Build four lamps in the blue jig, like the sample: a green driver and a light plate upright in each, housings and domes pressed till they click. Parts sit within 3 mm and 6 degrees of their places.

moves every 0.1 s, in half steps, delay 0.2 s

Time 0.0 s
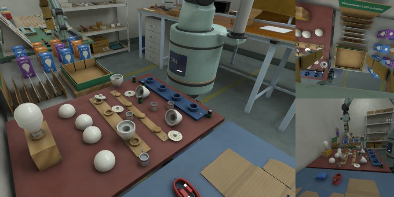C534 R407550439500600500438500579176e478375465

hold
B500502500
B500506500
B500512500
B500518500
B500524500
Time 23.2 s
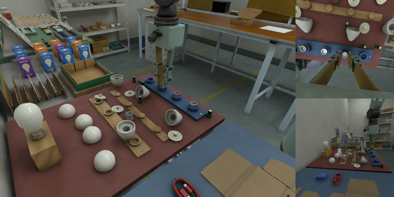C534 R517596423500600500438500578025e574411398

R500498500500500500500
hold
R500500500
hold
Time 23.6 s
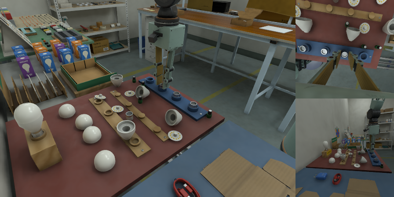C534 R517596423500600500438500579034e574411398

hold
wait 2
R500482500
R496466494500500500510
R484454475
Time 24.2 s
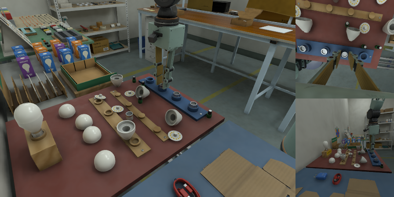C534 R517596423500600500438500579034e574411398

R468458454
R454470434
R449488421
R442506414
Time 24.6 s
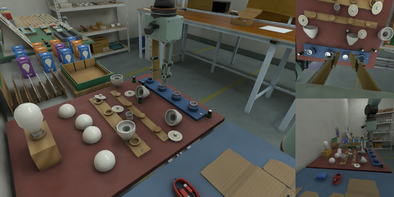C534 R512587417499600500438499579044e577407393

R442512414
R442516416
R444516417
R444518417
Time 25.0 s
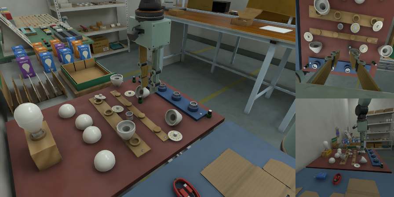C534 R500588400501600501438499579044e571409382

R444520417
R450522428
R460524442
R475522465
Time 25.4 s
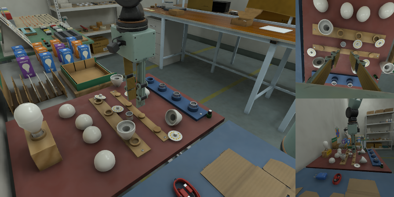C534 R487592381501600501438499579044e561416370

R489518483
R497510497
hold
hold
